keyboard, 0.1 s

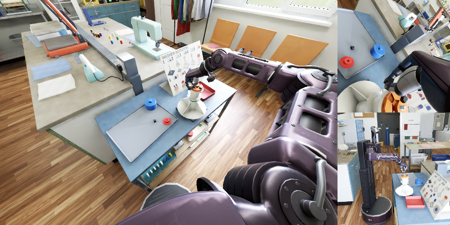R 112 382 477, 1 100 7, -89 -3 45, 4, tips 13 27 105, 13 48 106, 6 38 54, -9 35 48, -18 34 44. Base. Head -22 51. Camera 1422, 0 78 62, 100 0 0

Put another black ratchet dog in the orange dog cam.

> d18 r9 w16 i1 e5 x4
